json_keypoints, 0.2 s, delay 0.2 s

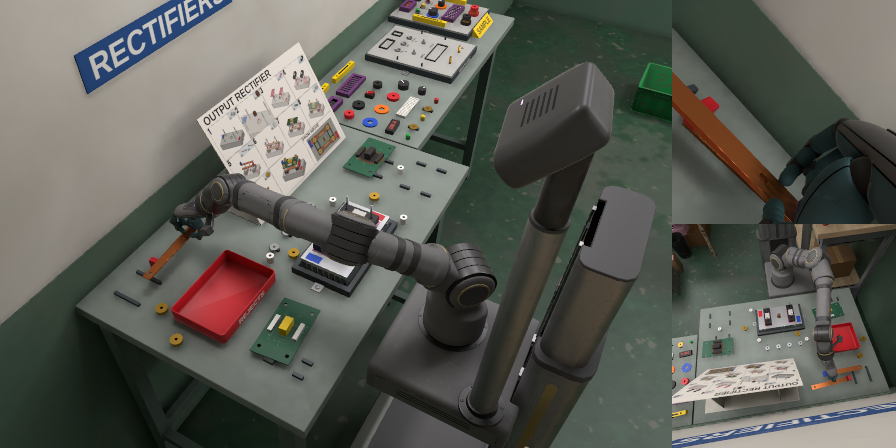R 684 118 45, 12 5 -99, 99 9 12, 7, tips 15 25 90, 15 52 92, 5 38 53. Base. Camera -82 774 1032, 35 -62 -71, -87 -49 0
{"arm": {"points": [669.7, 112.0, 164.1, 670.2, 117.2, 43.5, 697.4, 119.6, 46.8], "thumb": [14.6, 24.5, 90.3], "index": [14.8, 51.6, 92.1], "middle": [5.3, 37.5, 53.3]}, "base": [0.0, 0.0, 0.000]}

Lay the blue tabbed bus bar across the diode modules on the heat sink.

{"arm": {"points": [669.5, 111.3, 166.6, 673.7, 117.0, 46.3, 693.4, 118.7, 48.8], "thumb": [14.6, 29.2, 88.3], "index": [16.0, 44.8, 88.7], "middle": [5.3, 37.5, 53.0]}, "base": [0.0, 0.1, 0.000]}
